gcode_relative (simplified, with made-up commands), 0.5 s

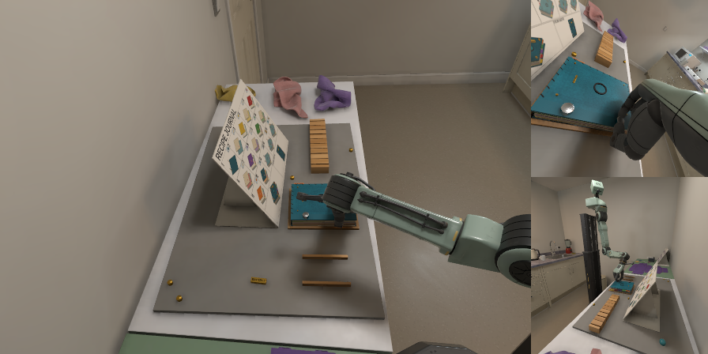R 426 -306 45, -1 -3 -100, -30 -95 3, 3, tips 22 39 128, 24 70 130, 8 53 76, -13 51 68. Base. Camera 499 372 817, 15 -73 -67, -99 -12 -8

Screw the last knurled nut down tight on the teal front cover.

G91 G1 X0.7 Y2.2 Z0.8 A-0.2 B-0.1 C-26.9 S0.0
